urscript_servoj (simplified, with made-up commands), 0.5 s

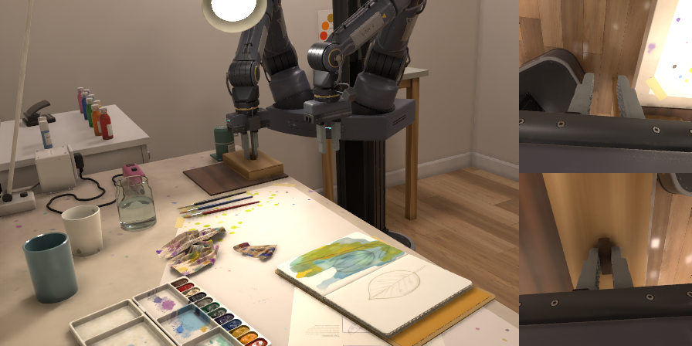R joints -39 61 -27 77 6 53 138, 529 0 49, 0 0 -100, -87 48 0, 13. L joints 19 40 26 88 -42 63 -96, 522 247 95, -1 0 -100, 87 -49 0, 28. Torso joints 446. Base. Camera 1643 876 482, -75 -57 -33, -58 81 -8
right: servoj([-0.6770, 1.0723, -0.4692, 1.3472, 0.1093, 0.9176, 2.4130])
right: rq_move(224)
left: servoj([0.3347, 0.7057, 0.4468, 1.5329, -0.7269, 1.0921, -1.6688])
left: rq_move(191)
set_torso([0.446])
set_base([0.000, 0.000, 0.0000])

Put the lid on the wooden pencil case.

right: servoj([-0.6620, 1.1046, -0.4633, 1.3411, 0.1155, 0.8906, 2.4081])
right: rq_move(255)
left: servoj([0.3335, 0.7107, 0.4462, 1.5256, -0.7267, 1.0958, -1.6708])
set_base([0.000, 0.000, 0.0004])
